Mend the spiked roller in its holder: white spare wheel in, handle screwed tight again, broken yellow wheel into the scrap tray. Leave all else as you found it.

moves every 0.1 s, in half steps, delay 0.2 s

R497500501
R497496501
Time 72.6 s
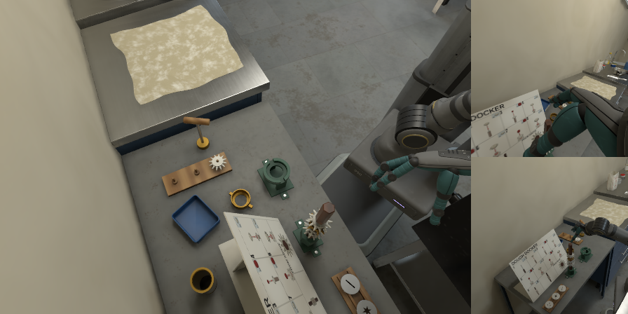C562 R564620290462576448420501559081t513490603i518589604m503590605e641627355

R497486501e500486500
R497472501e500472500
R497456501e500456500
R497442501e495448497
R498436499e493446497
R498440499e495446497
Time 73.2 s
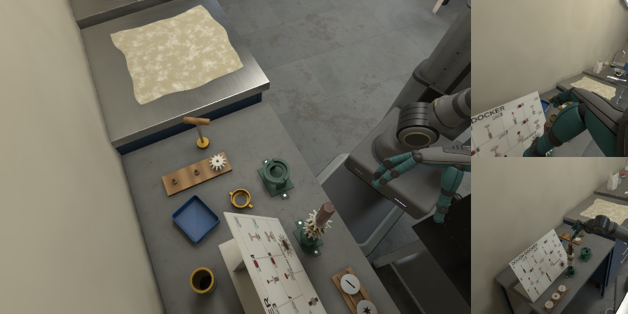C562 R564616290462576448420501559081t513490603i518589604m503590605e641624355

R498444499e498446499
R497446501e500446500
R496446500e500446500
R496448500e500446500
R497448501e500446500
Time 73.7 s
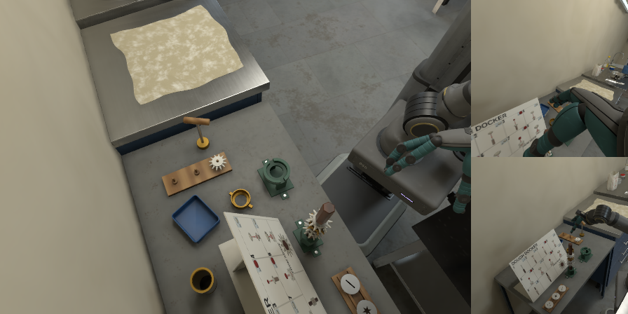C562 R564603290462576448420501559081t513490603i518589604m503590605e640612355

R497446501e500446500
R497446501e500446500
R498446499e500446500
R498448499e500446500
R498450499e502448501
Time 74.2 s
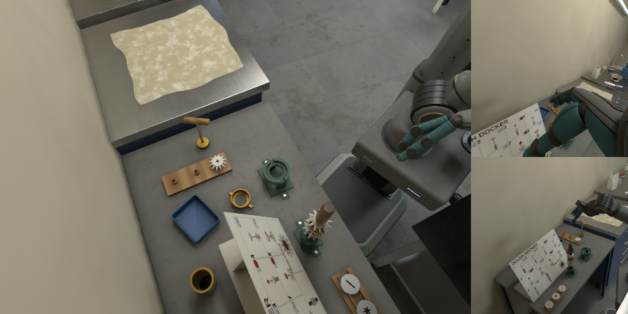C562 R564592290462576448420501559081t513490603i518589604m503590605e640601355

R497460501e508450502
R497474501e508464502
hold
hold
hold
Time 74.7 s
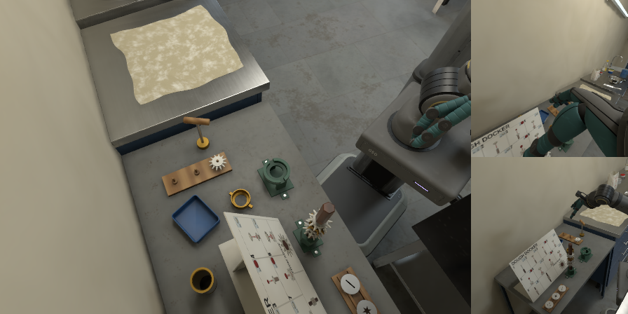C562 R564582290462576448420501559081t513490603i518589604m503590605e641590355

hold
Rm500499500
Ri498500500m500484499
Ri496500500m500463488
Ri496500500m501453468
Ri497500500m502465463
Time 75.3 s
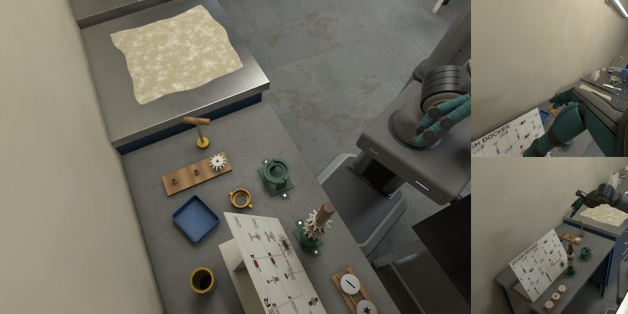C562 R564582290462576448420501559081t513490603i517589604m503579605e641590355

Rm501485474
hold
Rm500499495
Rm500500496
R495500502
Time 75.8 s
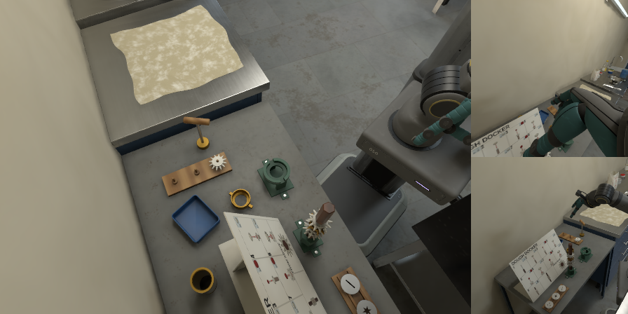C562 R564582290462576448420501559061t513490603i513589604m505537566e641590355

R492500507500498500500
R484502515501496498500
R475504524504494497500e488490525
R463512531506492496500e478486536
R452526537510488494500e471484544
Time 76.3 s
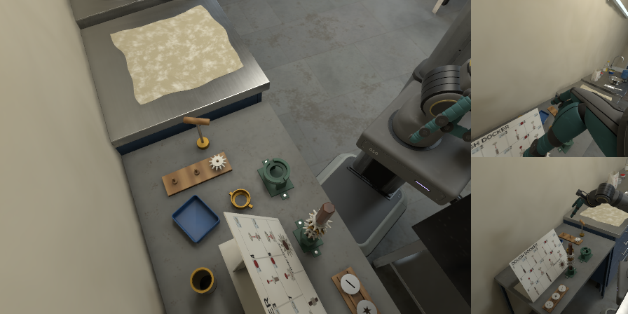C562 R563582291463577448419501558061t513489603i513589604m505537563e642590356

R440544538513484491500e463484545
R434566533519482487500e453484542
R429590524525478485500e444486538
R430616513530476483500e438488528
R437636501536472484500e435492516
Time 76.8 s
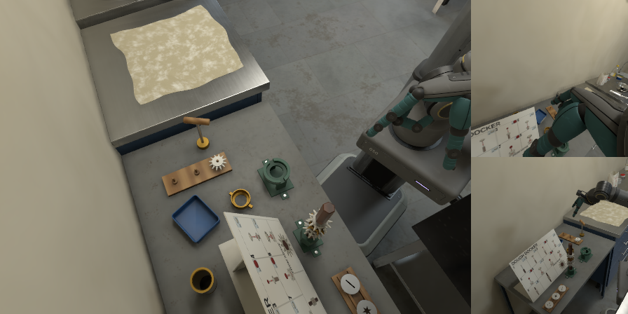C562 R553590299473583451413501550061t513489603i513589604m505537563e635587364

R448650493541470484500e437496503
R464656487544466486500e443498490
R477652487544466487500e449502482
R490642489543468489500
R498626490539470492500
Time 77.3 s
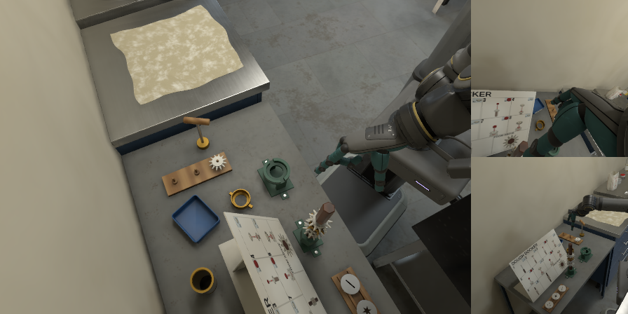C562 R542620299492596473405500531061t513489603i513589604m505537563e622585367

R503604493534474494500
R504578495526480497500
R504550500517486497500
R502526501
hold
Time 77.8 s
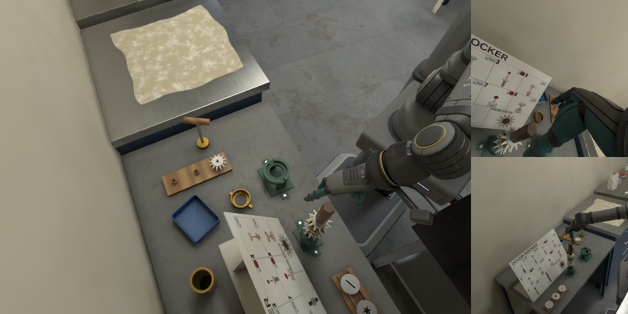C562 R542644298500600497401500512061t513489603i513589604m505537563e615586362

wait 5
R497498501
hold
hold
hold
R497518501502502501500t500504501i500496501
R497538501t500510501i500491501
R497552501t500512501i500487501
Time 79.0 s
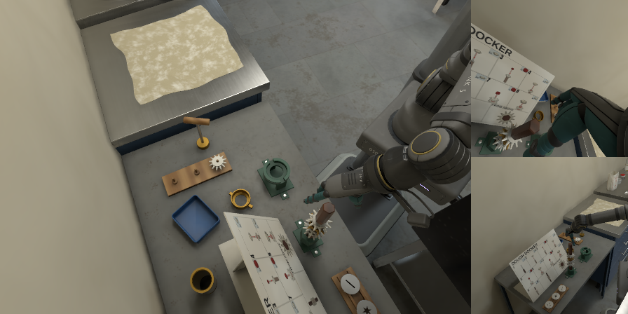C562 R542646299500600500400500510061t513489603i513589604m505537563e614586362

R497552501500502500500t500513500i500487500
R497544501t500512500i500488500
R498536499t500505500i500495500
R498522499t500506500i500495500
Ri500495500
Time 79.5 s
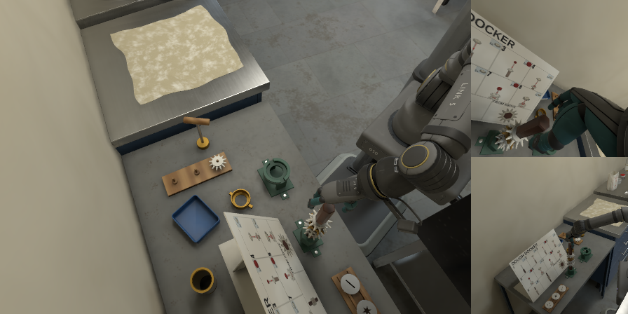C562 R542655299500600500401500511036t513506605i513571605m505537563e613586360

hold
R499500502t500504500i500495500
Rt500504500i500495500
Rt500504500i500495500
Rt500504500i500495500
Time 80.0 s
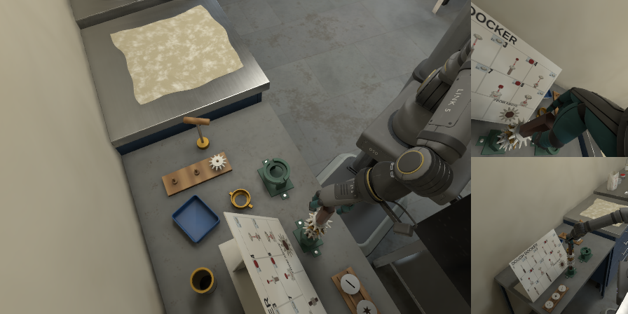C562 R542657299500600500401500511026t513512605i513564605m505537563e612586359

Rt500504500i500495500
Rt500504500i500495500
Rt500505500i500495500
Rt500505500i500495500
Rt500505500i500495500
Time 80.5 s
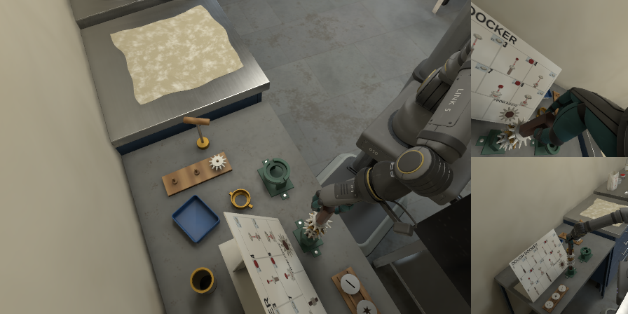C562 R542657299500600500401500511016t513518605i513557605m505537563e612586359

Rt500508498i500492497m500500499
Rt502525491i504476489m500500497
Rt505539480i508464477
Rt506543475i509462473m500500497
Rt506543475i509460472m500500497
hold
R498498499500502500500m500500497
